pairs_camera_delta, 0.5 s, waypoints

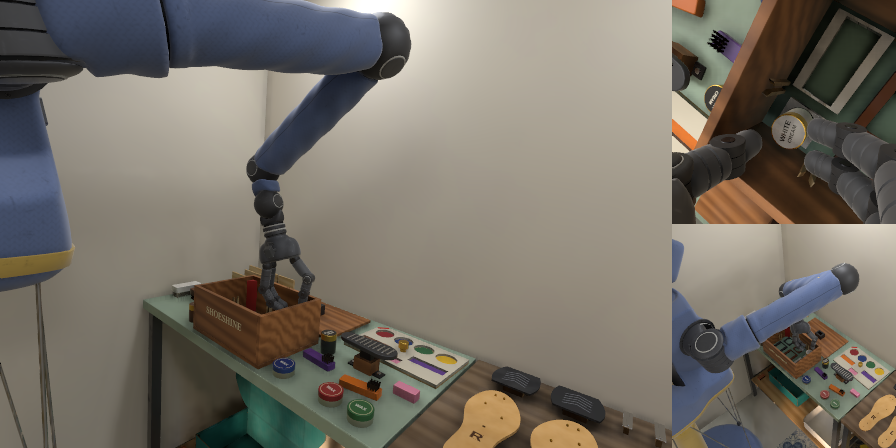R -118 204 925, 23 97 -3, -95 23 23, 37, tips 0 -31 177, 15 29 178, -15 29 178. Base. Camera 421, 7 -99 -11

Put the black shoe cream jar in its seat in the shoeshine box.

position x=+74 y=-65 z=-36 rotation rx=-3.3 ry=-29.2 rz=+15.9 grip=+2 thumb thumb_x=+0 thumb_y=-1 thumb_z=+0 index index_x=+0 index_y=+0 index_z=+0 middle middle_x=+0 middle_y=+1 middle_z=+0 | base forward=+0 left=+0 turn_left=+0.1
